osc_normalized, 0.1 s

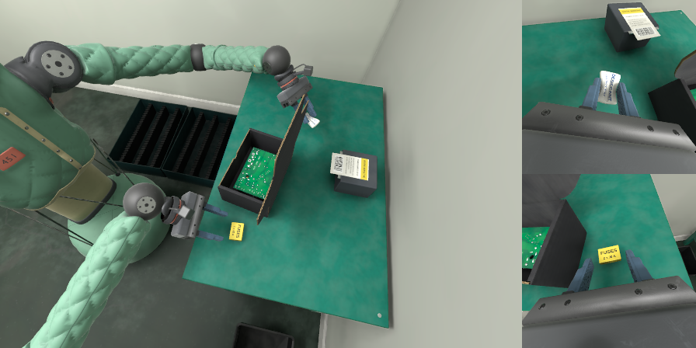R 759 72 64, 74 26 -62, 33 -94 0, 58. L 843 528 87, 74 -24 -62, -31 -95 0, 30. Base. Camera 937 -53 733, -20 42 -88, 90 44 1

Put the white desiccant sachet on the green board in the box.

[0.000, 0.000, 0.000, 0.000, 0.000, 0.000, -0.05, -0.032, -0.043, 0.017, -0.002, 0.002, -0.014, 0.46, 0.000, 0.000, 0.000]
